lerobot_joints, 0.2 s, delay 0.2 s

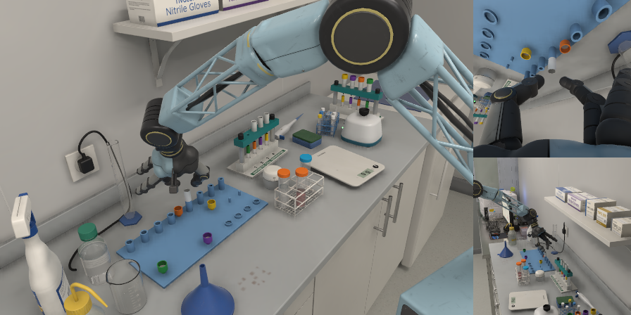R joints -52 40 -19 87 -23 47 -4, 753 394 1012, 42 -27 -87, 54 84 0, 29, tips 0 -27 176, 30 121 160, 0 25 178, -30 124 157. Torso joints 480. Base. Camera -106 710 1592, 76 -43 -50, -52 -85 -5
{"j1.pos": -51.5, "j2.pos": 39.5, "j3.pos": -18.5, "j4.pos": 87.3, "j5.pos": -22.9, "j6.pos": 46.7, "j7.pos": -4.3, "grip.pos": 19, "thumb_x.pos": 0.0, "thumb_y.pos": -27.1, "thumb_z.pos": 175.6, "index_x.pos": 30.3, "index_y.pos": 121.5, "index_z.pos": 159.9, "middle_x.pos": 0.0, "middle_y.pos": 24.7, "middle_z.pos": 177.8, "ring_x.pos": -30.3, "ring_y.pos": 124.5, "ring_z.pos": 157.2, "t1.pos": 479.6, "forward.pos": 0.0, "left.pos": 0.0, "turn_left.pos": 0.0}

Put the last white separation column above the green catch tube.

{"j1.pos": -51.5, "j2.pos": 40.5, "j3.pos": -18.6, "j4.pos": 87.9, "j5.pos": -23.1, "j6.pos": 45.3, "j7.pos": -3.5, "grip.pos": 19, "thumb_x.pos": 0.0, "thumb_y.pos": -27.5, "thumb_z.pos": 175.4, "index_x.pos": 30.3, "index_y.pos": 125.8, "index_z.pos": 155.7, "middle_x.pos": 0.0, "middle_y.pos": 24.9, "middle_z.pos": 177.9, "ring_x.pos": -30.3, "ring_y.pos": 124.4, "ring_z.pos": 157.3, "t1.pos": 479.5, "forward.pos": 0.1, "left.pos": 0.0, "turn_left.pos": 0.0}
